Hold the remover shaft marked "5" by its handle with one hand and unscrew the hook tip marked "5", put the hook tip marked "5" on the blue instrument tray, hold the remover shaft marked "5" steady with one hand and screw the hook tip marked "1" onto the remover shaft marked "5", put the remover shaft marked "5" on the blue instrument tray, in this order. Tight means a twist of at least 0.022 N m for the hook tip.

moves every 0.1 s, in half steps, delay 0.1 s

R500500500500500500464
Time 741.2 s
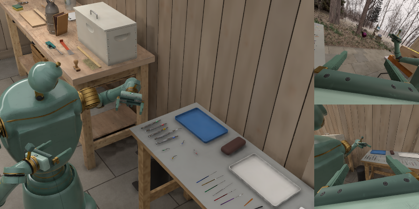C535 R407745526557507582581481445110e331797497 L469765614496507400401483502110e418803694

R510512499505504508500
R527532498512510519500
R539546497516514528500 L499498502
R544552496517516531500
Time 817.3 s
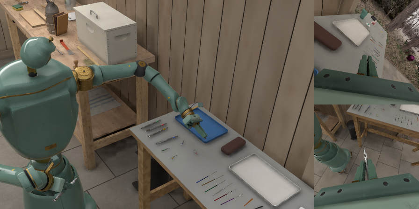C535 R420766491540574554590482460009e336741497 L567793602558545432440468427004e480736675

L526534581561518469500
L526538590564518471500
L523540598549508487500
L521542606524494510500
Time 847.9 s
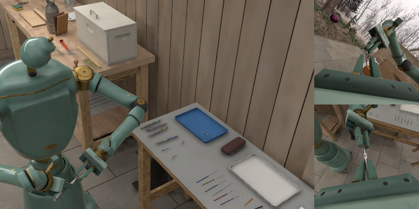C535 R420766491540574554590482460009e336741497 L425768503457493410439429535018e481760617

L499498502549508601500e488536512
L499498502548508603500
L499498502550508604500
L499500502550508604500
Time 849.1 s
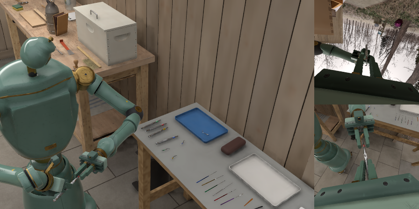C535 R420766491540574554590482460009e336741497 L425768503457493410589517457018e475773620

L500500500548508603500
L500500500549508601500
L499498502549508601500
L499496502549508601500
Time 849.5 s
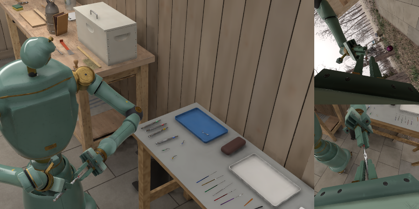C535 R420766491540574554590482460009e336741497 L425768503458493410546584472018e475774620

L499498502549508601500
L500498500549508601500
L500500500545508597500
L499500502529506561500
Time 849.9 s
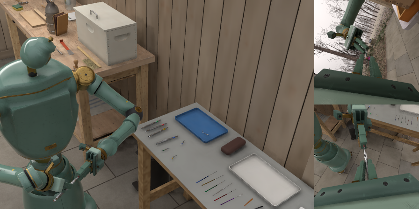C535 R420766491540574554590482460009e336741497 L425768503458494410475597505018e475774621

L499500502510502522500
L499498502
hold
hold
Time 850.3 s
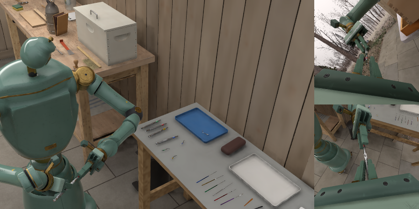C535 R420766491540574554590482460009e336741497 L425768503457494410465593510018e475774621

L499498502498500499482
hold
L500500500500500500500
hold
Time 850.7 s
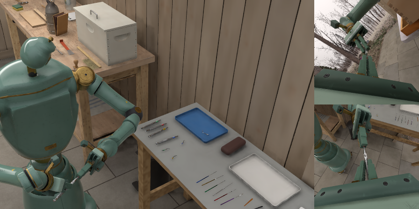C535 R420766491540574554590481459009e336741497 L425768503457493410465593509004e475774621

L500498500497500493500
L499498502481496458500
L499498502462492419500
L499500502452492401500
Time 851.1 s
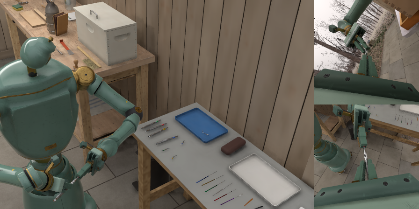C535 R420766491540574554590481459009e336741497 L425768504458494410494600496004e475774621

L500498500450492396500
L500498500452490397500
L499498502451490399500
L499498502451492399500
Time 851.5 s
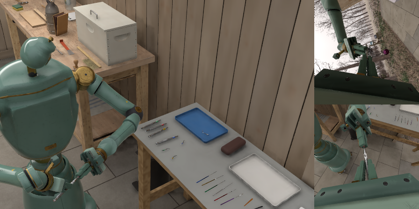C535 R420766491540574554590481459009e336741497 L425768503458493410563569465004e475774621

L500498500451492399500
L500498500450492396500
L497500501450490396500
L499498502449490398500
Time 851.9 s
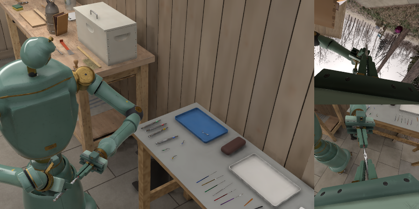C535 R420765491540574554590481459009e336741497 L425768503457493410590492458004e475773620

L499500502451492399500
L500498500451492399500
L499498502451490399500e507488497
L497500501451490399500
